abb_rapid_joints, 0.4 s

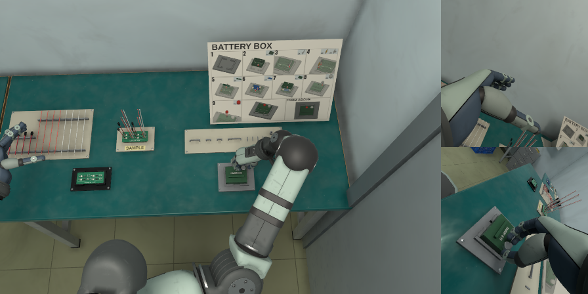R joints 130 41 -26 97 -38 -34 -97, 410 -380 50, 1 0 -100, 35 94 1, 20, tips 13 23 104, 20 56 105, 5 56 105, -8 34 55. L joints 144 68 31 125 -14 13 1, 526 147 388, 30 -95 -9, -95 -28 -13, 81, tips 13 10 103, 18 -89 104, 3 -89 105, -11 -90 102. Torso joints 698. Base. Camera -4 -146 1279, 38 -14 -92, -33 -94 0
T_ROB_R: MoveAbsJ [130.4,40.8,-26.0,96.6,-38.1,-34.1,-97.4], vmax, fine, tool0;
T_ROB_R: g_MoveTo 19.7;
T_ROB_R: Set_thumb [12.7,23.3,104.1];
T_ROB_R: Set_index [20.3,55.5,104.9];
T_ROB_R: Set_middle [5.1,55.8,105.2];
T_ROB_R: Set_ring [-8.3,33.7,55.4];
T_ROB_L: MoveAbsJ [143.8,67.6,31.4,125.5,-14.1,13.3,1.3], vmax, fine, tool0;
T_ROB_L: g_MoveTo 80.6;
T_ROB_L: Set_thumb [12.6,10.3,103.3];
T_ROB_L: Set_index [17.8,-89.0,104.3];
T_ROB_L: Set_middle [3.3,-89.5,105.3];
T_ROB_L: Set_ring [-10.6,-90.1,102.1];
Set_torso [697.9];
Set_base [0.0,0.0,0.0];

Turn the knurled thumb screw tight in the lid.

T_ROB_R: MoveAbsJ [118.7,33.1,-22.2,80.4,-47.0,-58.0,-115.2], vmax, fine, tool0;
T_ROB_R: Set_thumb [12.8,23.4,104.1];
T_ROB_R: Set_index [20.3,55.6,104.9];
T_ROB_R: Set_middle [5.1,55.8,105.1];
T_ROB_R: Set_ring [-8.3,33.6,54.9];
T_ROB_L: MoveAbsJ [144.0,67.8,31.3,125.7,-14.0,13.3,1.2], vmax, fine, tool0;
Set_base [0.1,-0.1,0.0];
